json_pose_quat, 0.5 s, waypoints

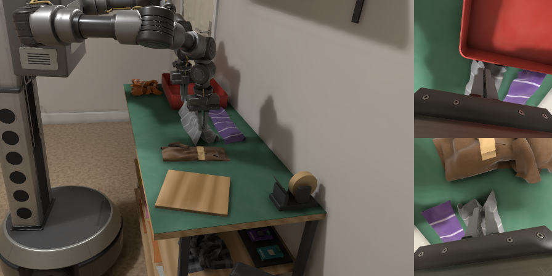R 604 -231 70, 6 1 -100, -99 -12 -6, 10. L 558 66 70, 7 1 -100, 99 12 7, 2. Base. Camera 421 -1403 608, 15 88 -44, 99 -13 8
{"right": {"position": [0.604, -0.231, 0.070], "rotation": [0.024, -0.747, 0.664, -0.020], "gripper": 0.010}, "left": {"position": [0.558, 0.066, 0.070], "rotation": [0.021, 0.662, 0.749, 0.025], "gripper": 0.002}, "base": [0.000, 0.000, 0.000]}

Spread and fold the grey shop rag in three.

{"right": {"position": [0.606, -0.232, 0.071], "rotation": [0.026, -0.747, 0.664, -0.023], "gripper": 0.006}, "left": {"position": [0.559, 0.066, 0.070], "rotation": [0.022, 0.662, 0.749, 0.026], "gripper": 0.000}}
